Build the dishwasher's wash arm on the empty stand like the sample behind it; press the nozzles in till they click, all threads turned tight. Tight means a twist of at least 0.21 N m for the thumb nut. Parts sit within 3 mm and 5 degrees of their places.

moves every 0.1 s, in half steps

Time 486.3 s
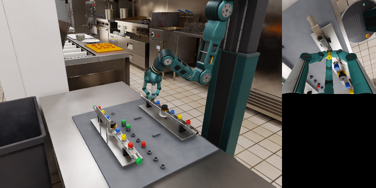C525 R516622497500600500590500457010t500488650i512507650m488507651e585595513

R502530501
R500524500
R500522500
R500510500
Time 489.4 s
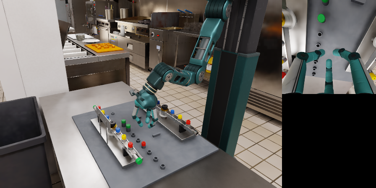C525 R506626433501600501596499528026t500478652i518511652m482511652e567584487

R485522405499468502500
R488530423497474501500
R492544457497486501500
R496548483497494501500
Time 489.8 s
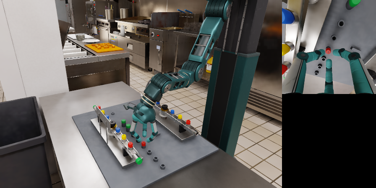C525 R504634420501600501590499543026t500478652i518511652m482511652e562578477

R498540496
R497524501
R499512502
hold
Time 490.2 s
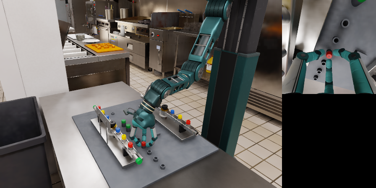C525 R504639419500600500590500544026t500478652i518511652m482511652e562577477

hold
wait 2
Rt500505500i496498500m504498500
Rt500510500i492495500m508495500
Rt500508497i489494495m511494495
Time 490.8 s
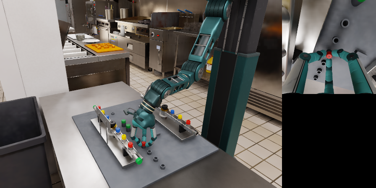C525 R504639419500600500590500544015t500485652i514508652m486508652e562578477

Rt500501500i499500500m501500500
Rt500509496i488493494m511493494
Rt500523487i473484481m527485481
Rt500533477i462478464m538478464
